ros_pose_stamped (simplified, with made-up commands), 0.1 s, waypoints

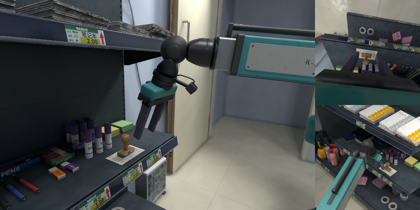R 626 -254 109, 26 -26 -93, 71 71 0, 65. Camera 707 312 331, -20 -95 -23, -98 21 1
pose: {position: {x: 0.6257, y: -0.2535, z: 0.1087}, orientation: {x: 0.376, y: 0.908, z: -0.071, w: 0.171}}
gripper: {position: 0.0650}

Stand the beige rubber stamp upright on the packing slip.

pose: {position: {x: 0.6080, y: -0.2348, z: 0.1189}, orientation: {x: 0.378, y: 0.916, z: -0.051, w: 0.120}}
